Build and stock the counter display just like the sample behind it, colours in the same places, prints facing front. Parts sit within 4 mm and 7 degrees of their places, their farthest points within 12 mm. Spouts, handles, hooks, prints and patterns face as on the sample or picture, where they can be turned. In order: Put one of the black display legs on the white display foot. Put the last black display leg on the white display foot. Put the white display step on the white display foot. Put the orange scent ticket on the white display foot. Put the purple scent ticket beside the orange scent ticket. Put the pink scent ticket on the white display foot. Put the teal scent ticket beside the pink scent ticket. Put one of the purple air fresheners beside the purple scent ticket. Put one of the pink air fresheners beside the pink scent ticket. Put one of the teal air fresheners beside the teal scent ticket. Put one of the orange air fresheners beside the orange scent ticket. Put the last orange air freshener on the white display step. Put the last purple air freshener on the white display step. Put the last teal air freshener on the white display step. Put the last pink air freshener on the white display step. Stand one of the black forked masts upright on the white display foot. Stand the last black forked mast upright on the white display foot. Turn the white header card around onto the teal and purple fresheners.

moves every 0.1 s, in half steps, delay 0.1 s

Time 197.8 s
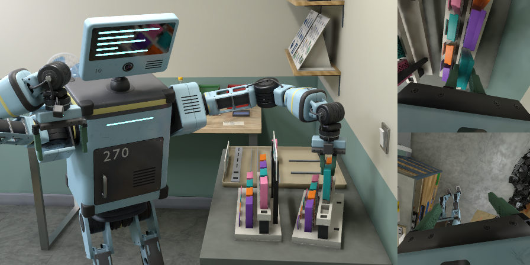C516 R405610569500600500413500451110e337590581 L608663652501600501596500471023e563602714

L500510500
L500510500
L500510500
L500510500
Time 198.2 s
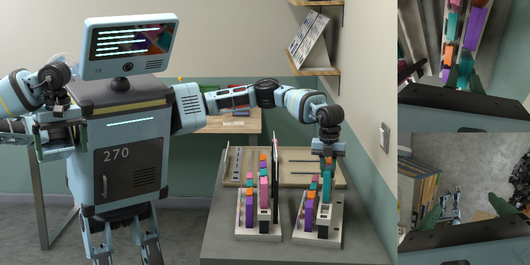C516 R405610569500600500413500451110e337590581 L608665651501600501596500471023e564603714

L500510500
L500510500e498490496
L500510500
L500508500
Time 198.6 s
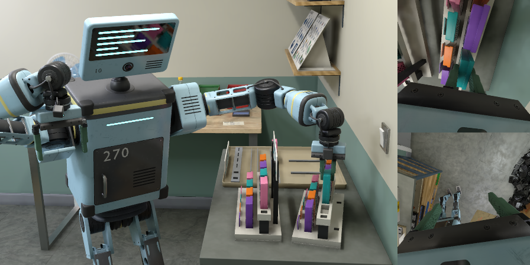C516 R405610569500600500413500451110e337590581 L608667652501600501596500471023e564602713

L499510502
L500508500
L501506498
hold
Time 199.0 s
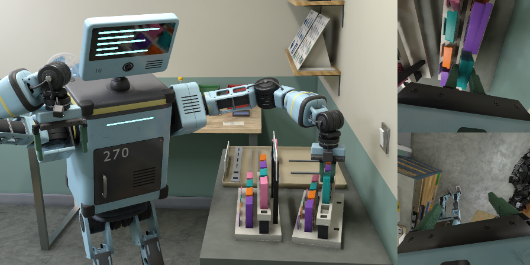C516 R405610569500600500413500451110e337590581 L608669652501600501596500471023e564602713

hold
L500500500500500500511
hold
hold
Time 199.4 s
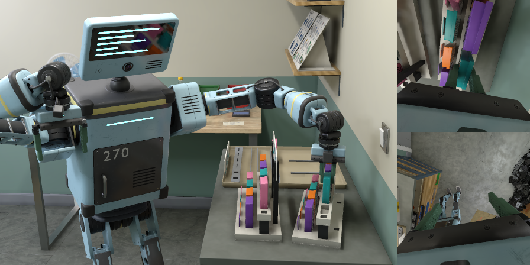C516 R405610569500600500413500451110e337590581 L608670651501600501596500471030e564602713

hold
L500498500499500502504
L500490500
L499476502500500500500
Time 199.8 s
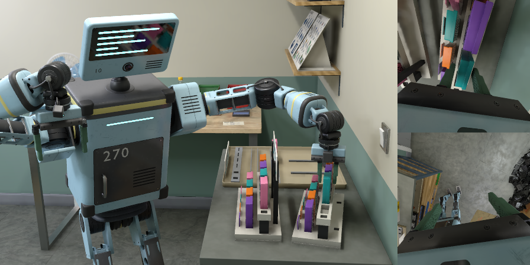C516 R405610569500600500413500451110e337590581 L608670651501600501596500471038e564602713

L499458502
L499446504
L499446517
L497456531
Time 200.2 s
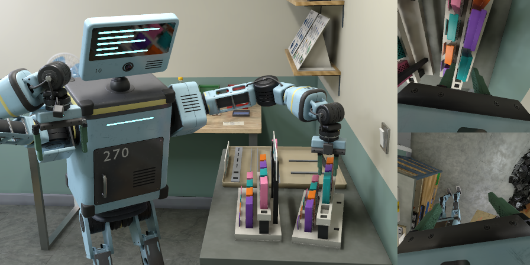C516 R405610569500600500413500451110e337590581 L608663652500600501596500471038e563599714

L495478553500498500500
L492496572
L489510590502496501500e495540590
L487516599502496501500
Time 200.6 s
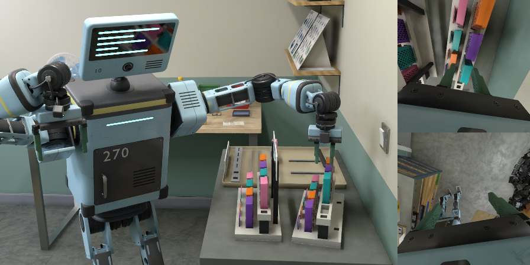C516 R405610569500600500413500451110e337590581 L607656663501600500596500472038e562600726

L486520603500496500500
L486516603500496500500
L486518603
L487516602502498501500e465576570
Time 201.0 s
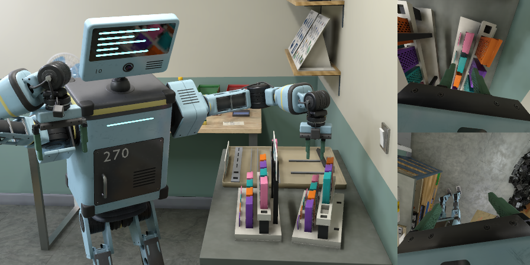C516 R405610569500600500413500451110e337590581 L603659685500600500597500475038e558614747

L488516605502496501500e460572563
L488514605503496500500e455564559
L486518603503496500500e454550555
L486514603502496501500e448530558
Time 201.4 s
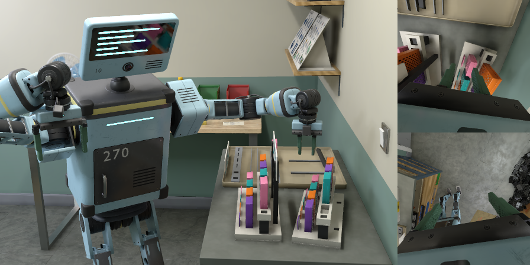C516 R405610569500600500413500451110e337590581 L600662705500600500597500477038e549630761

L488514605e450506560
L488518605502498501500e447498560
L486516603502496501500e443504552
L487510602500496500500
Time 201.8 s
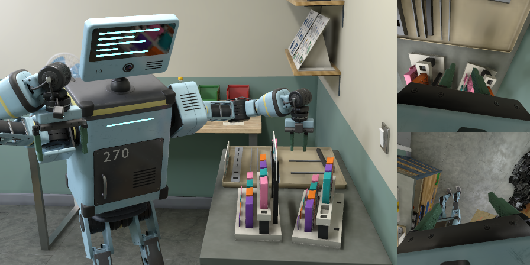C516 R405611569500600500413500451110e337591581 L597667731499600502598501480038e538634773

L488518605502496501500
L489514600500496500500
L487516602501496498500
L486516603
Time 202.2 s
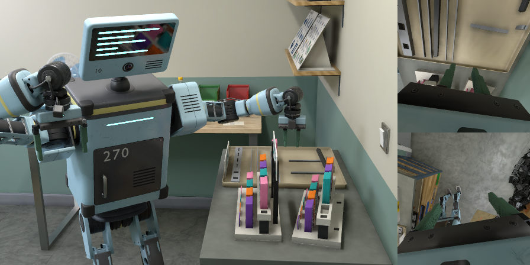C516 R405610569500600500413500451110e337590581 L594669754499600501599501483038e526637782

L488516605500496500500
L488516605
L487516602502496501500
L487516602
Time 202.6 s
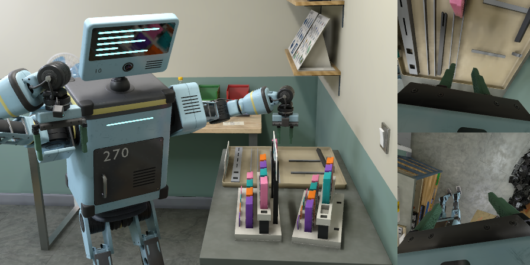C516 R405610569500600500413500451110e337590581 L590673777500600501599501485038e517638787

L489514603501496498500e482500509
L487514602501496498500e488502505
L488514592500496500500e492496504
L490512580e497490503
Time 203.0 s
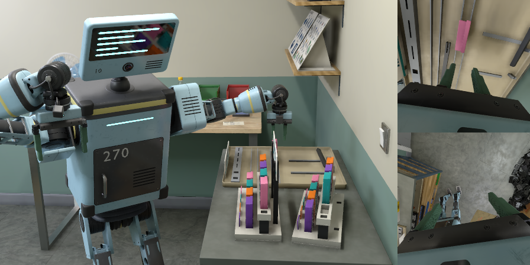C516 R405610569500600500413500451110e337590581 L587676799500600501599501488038e513637789

L494508557
L497506534503498500500
L498502514
hold
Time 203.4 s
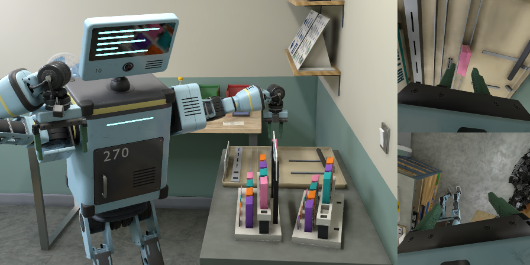C516 R405610569500600500413500451110e337590581 L585678812499600501599501489038e513635789

L500500500
hold
hold
hold
L500508500
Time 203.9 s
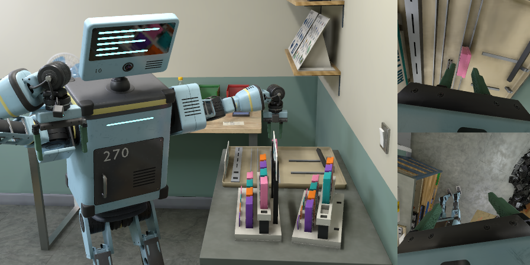C516 R405610569500600500413500451110e337590581 L585678813499600502599501490038e513635789

L500520500498502499500
L499536502
L500546500
L500538500
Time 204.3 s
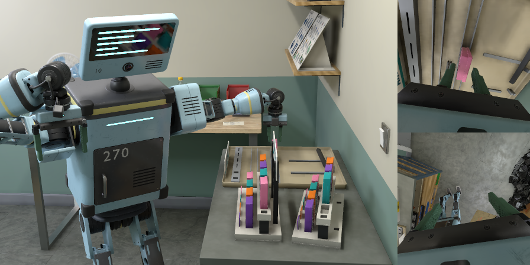C516 R405610569500600500413500451110e337590581 L585684813500600501599500489038e512637789

L500526500
hold
L501504498
L501500498500500500462
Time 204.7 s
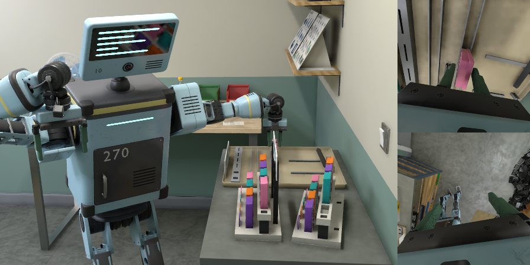C516 R405610569500600500413500451110e337590581 L585689813500600502599500489038e512639789

hold
hold
hold
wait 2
L500488500
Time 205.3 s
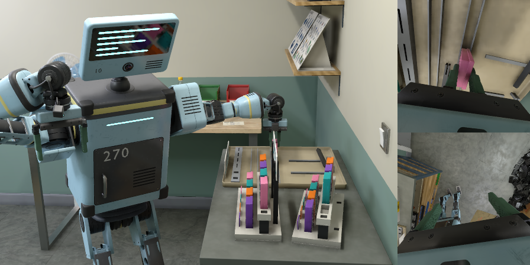C516 R405610569500600500413500451110e337590581 L585689813500600502599501489023e512639789

L500474500
L500458497e499490502
L499450489
L502454470
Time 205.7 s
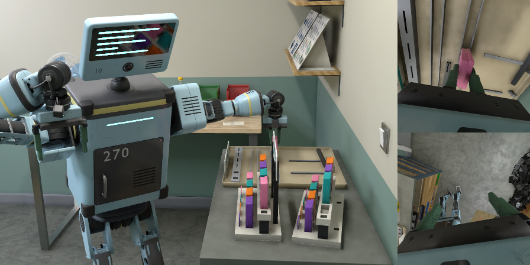C516 R405610569500600500413500451110e337590581 L585683813500600501599500489023e512638789

L504464449500502500500
L506472424
L506474406500502500500e504512495
L508474397499504502500e515516489
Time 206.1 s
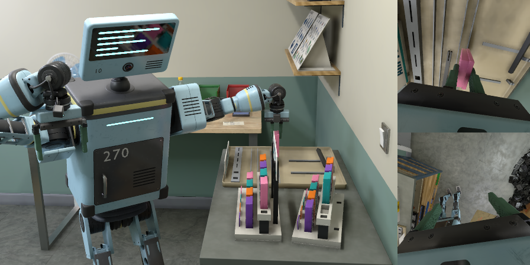C516 R405610569500600500413500451110e337590581 L586675802500600502599500488023e512636790

L509472396e520508488
L508472394499502502500e526500488
L507474396500504500500e527500486
L508474397e535504480
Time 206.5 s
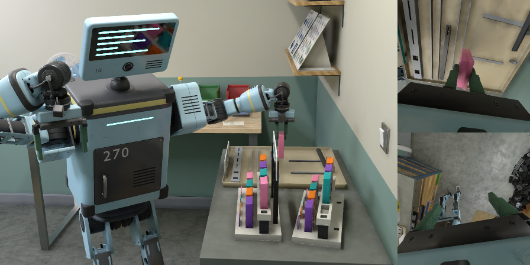C516 R405610569500600500413500451110e337590581 L588669779500600502599500486023e516638787

L509472396497504500500e542496478
L509472396e540474484
L507474396500502500500e540466484
L507474396500504500500
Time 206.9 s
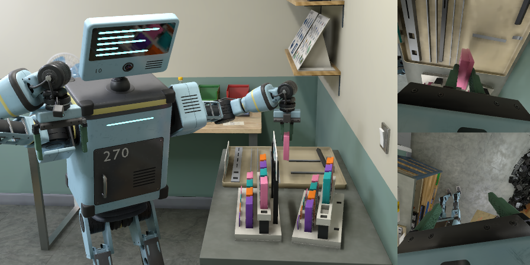C516 R405610569500600500413500451110e337590581 L590663756500600501599500484023e524636783

L508472397
L508472397
L508474397500504500500
L509474396
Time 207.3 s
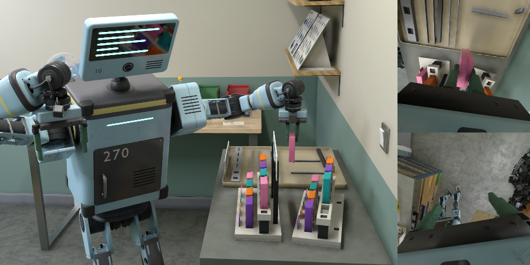C516 R405610569500600500413500451110e337590581 L592657733500600501598500482023e536631776

L509472396
L508472397498502499500
L507474396498504499500
L508474397500504500500
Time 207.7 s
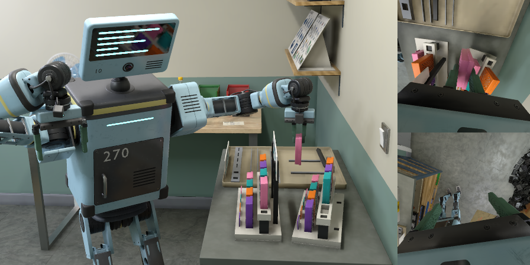C516 R405610569500600500413500451110e337590581 L595652710500600501598500480023e548624764

L508472397500504500500
L508472394
L509474396498502499500
L508474397498504499500
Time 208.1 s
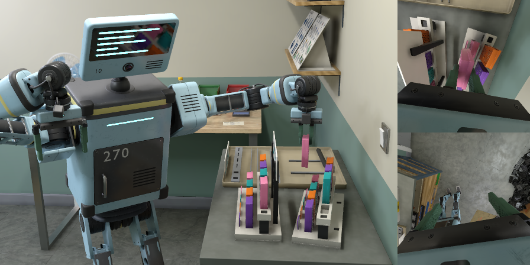C516 R405610569500600500413500451110e337590581 L597646687500600502597500477023e558614748

L508472397e521446413
L508474397500502500500e512440411
L508472397498504499500
L509476396
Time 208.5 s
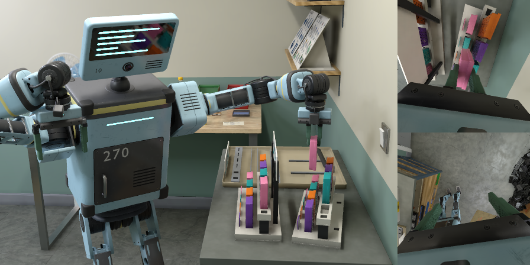C516 R405610569500600500413500451110e337590581 L599640664500600501597500475023e562602729

L508478397500502500500e491452393
L506484406500502500500e486464399
L506490419498504499500
L505514441
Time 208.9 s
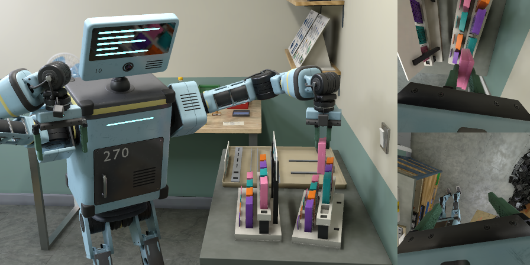C516 R405610569500600500413500451110e337590581 L601636644500600501596500473023e561593706

L504534461
L503562481
L502582494
L501588498
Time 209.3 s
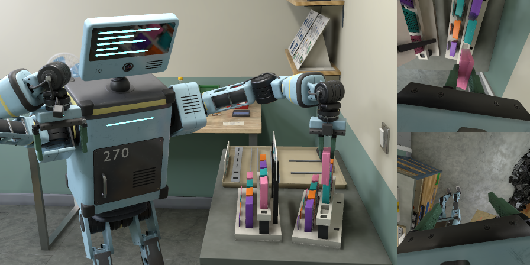C516 R405610569500600500413500451110e337590581 L602643632501600501596499471023e560595696

L500582500e506518502
L499560502e502506501
L500534500e500502500
L500516500
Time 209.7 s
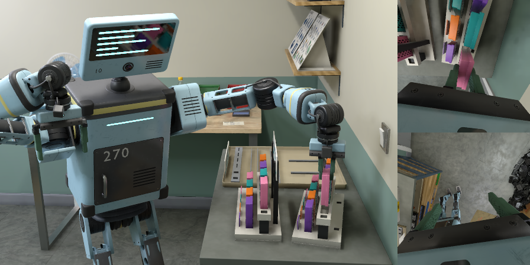C516 R405610569500600500413500451110e337590581 L602660632501600501596499472023e561599697

hold
hold
L499498502
hold
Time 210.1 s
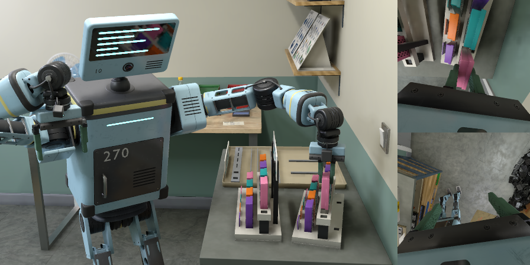C516 R405610569500600500413500451110e337590581 L602662632501600501596499471023e561599697

hold
hold
L500502500
L501506498
L501508498
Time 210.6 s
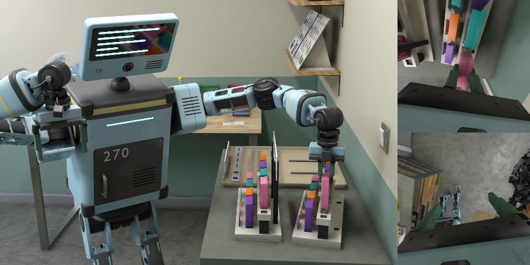C516 R405610569500600500413500451110e337590581 L602662632501600501596499471023e561599697

L500508500
L500510500
L500510500
L498510499
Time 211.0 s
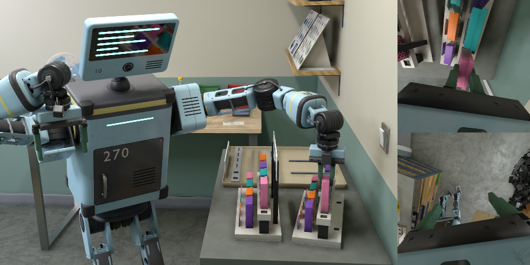C516 R405610569500600500413500451110e337590581 L602665632501600501596499471023e561600697

L498510499
L500510500e498496496
L502510501e497490495
L500508500
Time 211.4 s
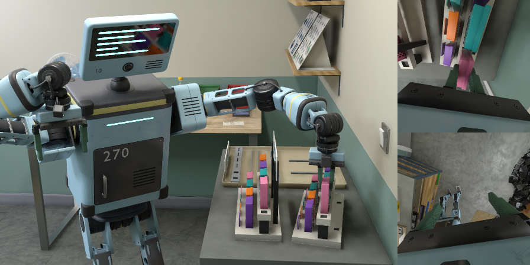C516 R405610569500600500413500451110e337590581 L602667632501600501596499471023e561600696

L500510500
L500510500
L502510501
L502506501
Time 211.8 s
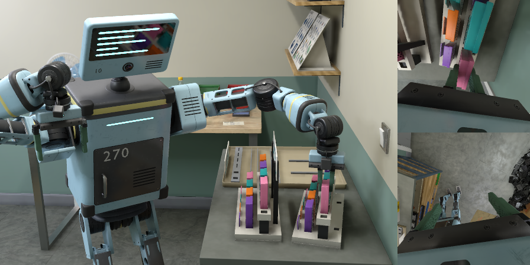C516 R405610569500600500413500451110e337590581 L602669632501600501596499471023e561600696

L500502500
hold
hold
L500500500500500500511
hold
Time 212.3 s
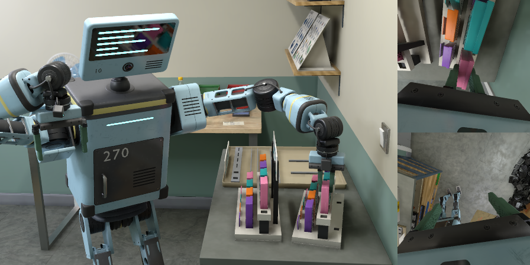C516 R405610569500600500413500451110e337590581 L602670632501600501596499471023e561600696

hold
hold
L500494500
L500484500
L500468500
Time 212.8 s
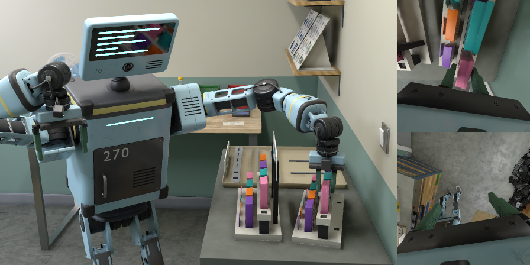C516 R405610569500600500413500451110e337590581 L602669632501600501596499471034e561600696

L500452500
L499450502
L500460500
L500476500
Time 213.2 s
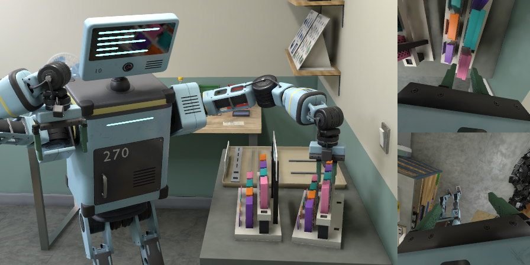C516 R405610569500600500413500451110e337590581 L602660632501600501596499471034e560596696

hold
hold
hold
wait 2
B498501500
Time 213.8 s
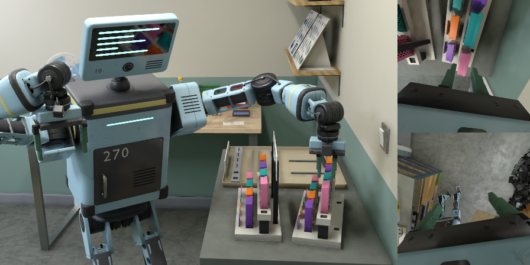C516 R405610569500600500413500451110e337590581 L602657632501600501596499471034e560595696

B494504499
B487508497
B480513496
B474518495
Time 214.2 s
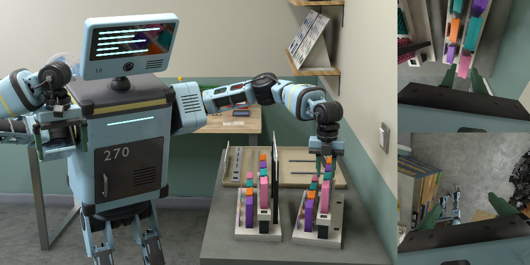C516 R404610571500600500413500451110e337590585 L602657634501600501596499471034e560595699

B468522493
B462525492
B457528491
B453531490
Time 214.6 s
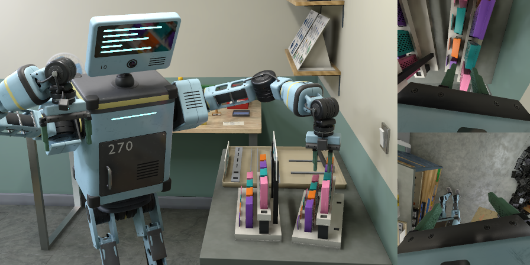C516 R403610592500600500412500453110e336590603 L602657649501600501595499469034e562595713

B450534489
B448536489
B446537489
B444538488
